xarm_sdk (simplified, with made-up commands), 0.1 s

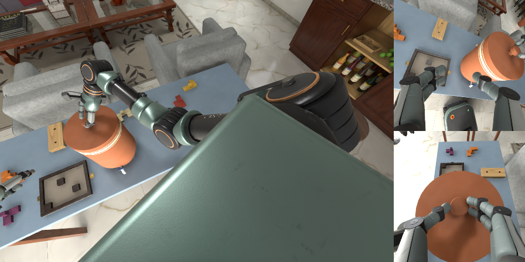R 659 0 350, 20 57 -80, 95 -31 1, 31, tips 0 -25 145, 12 22 146, -12 24 147. L 599 264 355, 52 -41 -75, -23 -91 34, 49, tips 0 34 145, 12 -33 146, -12 -33 146. Base. Camera 100 -45 915, 32 -34 -88, -73 -68 0
right.set_servo_cartesian([659.1, 0.3, 349.6, 179.3, -37.3, 72.2])
right.set_gripper_position(208)
right.move_thumb(0.0, -25.1, 145.1)
right.move_index(11.5, 21.6, 146.4)
right.move_middle(-11.5, 24.3, 146.9)
left.set_servo_cartesian([599.2, 263.7, 355.1, 155.9, -35.0, 0.1])
left.set_gripper_position(334)
left.move_thumb(0.0, 33.7, 145.3)
left.move_index(11.5, -32.7, 146.5)
left.move_middle(-11.5, -33.1, 146.5)
base.move(0.0, 0.0, 0.0)

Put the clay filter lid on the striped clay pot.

right.set_servo_cartesian([649.5, -21.0, 369.5, 179.6, -36.8, 72.0])
right.set_gripper_position(257)
right.move_thumb(0.0, -29.1, 145.1)
right.move_index(11.5, 26.6, 146.4)
right.move_middle(-11.5, 29.2, 146.9)
left.set_servo_cartesian([598.5, 263.4, 355.5, 155.9, -35.0, 0.1])
left.set_gripper_position(335)
left.move_thumb(0.0, 33.6, 145.0)
left.move_index(11.5, -32.9, 146.3)
left.move_middle(-11.5, -33.2, 146.4)
base.move(0.0, 0.1, 0.0)
